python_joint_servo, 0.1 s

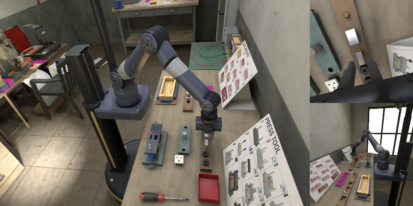R joints 28 52 73 0 55 62, 525 -247 934, 0 0 -100, 100 0 0, 28. Torso joints 576. Base. Camera 481 -894 1680, -22 75 -62, 98 18 -12
arm.servo_j([0.488, 0.913, 1.277, -0.001, 0.953, 1.085])
arm.gripper.move(0.028)
torso.move(0.576)
base.move(0.000, 0.000, 0.000)

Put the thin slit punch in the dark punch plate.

arm.servo_j([0.490, 0.928, 1.282, -0.001, 0.934, 1.084])
